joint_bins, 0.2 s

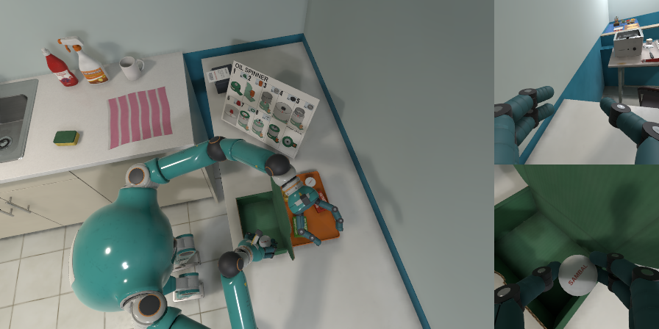R joints 100 63 -30 128 76 -94 125, 509 -87 130, 53 36 -77, 68 -72 13, 33, tips 0 -26 145, 12 23 146, -12 26 146. L joints 131 36 -48 62 -83 50 -117, 669 -151 356, 41 -87 -28, -90 -33 -29, 54, tips 0 37 145, 12 -35 146, -12 -35 146. Torso joints 321. Base. Camera 443 -308 1164, 5 46 -89, 98 -20 -4

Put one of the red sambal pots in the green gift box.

150 96 102 114 101 113 160 38 128 128 128 128 128 128 128 128 128 128 128 128 128 128 128 128 110 128 128 128 128 128 128 128 128 128 128 128 128 128
